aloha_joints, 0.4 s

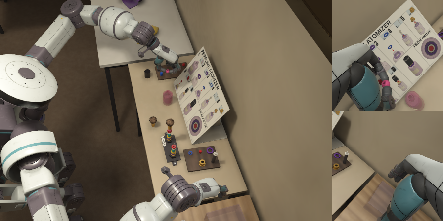R joints 126 91 -60 105 89 -83 14, 619 -598 296, 0 0 -100, 100 0 0, 119, tips 21 -14 152, 30 130 154, 6 130 155. L joints 139 44 -86 105 81 -67 35, 791 72 230, 3 -1 -100, -87 49 -3, 4, tips 24 -40 133, 27 -72 135, 9 -55 78. Torso joints 274. Camera 306 -910 1409, 26 53 -81, 91 -41 3
[2.434, 0.766, -1.509, 1.826, 1.408, -1.171, 0.611, 0.03, 0.024, -0.040, 0.133, 0.027, -0.072, 0.135, 0.009, -0.055, 0.078, 2.206, 1.583, -1.043, 1.824, 1.548, -1.454, 0.246, 1.00, 0.021, -0.014, 0.152, 0.030, 0.130, 0.154, 0.006, 0.130, 0.155, 0.274]

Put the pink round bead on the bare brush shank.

[2.490, 0.588, -1.527, 1.914, 1.307, -1.284, 0.988, 0.00, 0.025, -0.047, 0.130, 0.029, -0.065, 0.132, 0.009, -0.055, 0.079, 2.205, 1.583, -1.043, 1.824, 1.548, -1.454, 0.245, 1.00, 0.021, -0.014, 0.152, 0.030, 0.130, 0.154, 0.006, 0.130, 0.155, 0.274]
